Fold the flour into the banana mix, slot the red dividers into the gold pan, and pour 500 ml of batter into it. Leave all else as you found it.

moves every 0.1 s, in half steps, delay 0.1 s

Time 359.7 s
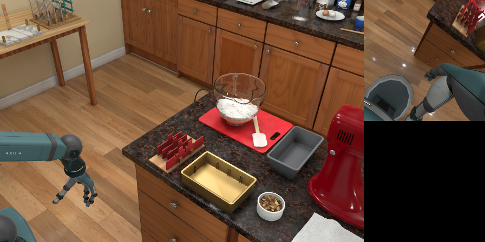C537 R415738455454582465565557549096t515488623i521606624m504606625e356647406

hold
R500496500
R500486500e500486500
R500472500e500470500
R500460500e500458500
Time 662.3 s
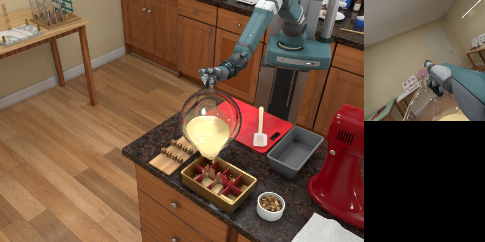C537 R531672526500519402402480497000t555600578i524543557m505544555e602622639

hold
R503488506
hold
R502488508504500500500
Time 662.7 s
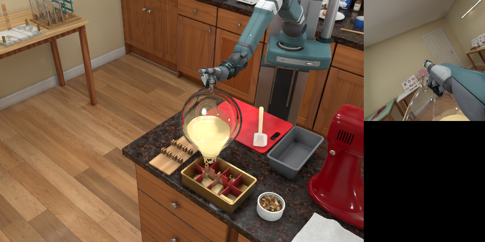C537 R531672526500519402402480497000t555600578i524543557m505544555e602622639

R501488510506500501500
R500488512506500501500
R500486512506500501500
R502486508506500501500
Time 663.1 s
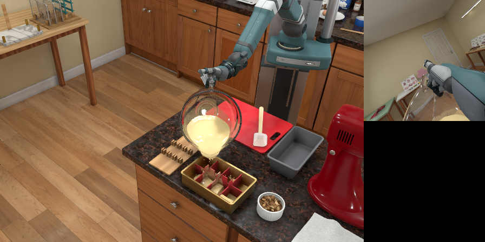C537 R530672527499520402402480497000t555600578i524543557m505544555e603621640

hold
R503488506506500501500
hold
hold
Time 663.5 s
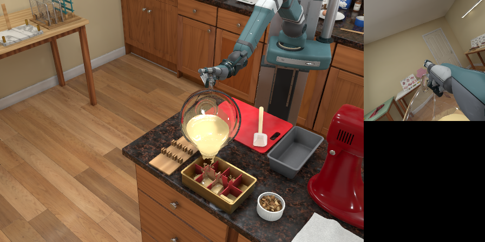C537 R530672527499522402402480496000t555600578i524543557m505544555e603621640

R503488506506500501500
hold
R505488503
R509488500
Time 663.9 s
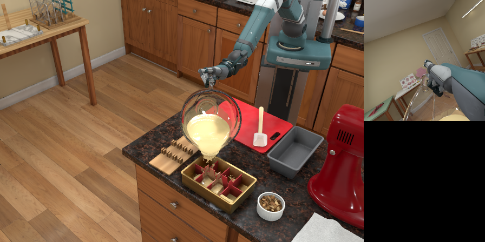C537 R531672527499523403402481496000t555600578i524543557m505544555e603620640

R515488494504498500500
R521488487504496500500
R526488482505496503500
R531488478505494503500
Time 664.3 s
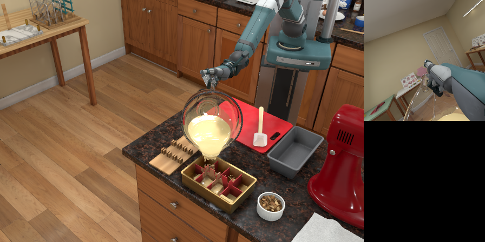C537 R533672525501523403402481494000t555600578i524543557m505544555e604621639

R531488478504494500500
R531488478504494500500
R529486477503494502500
R528488479503494502500
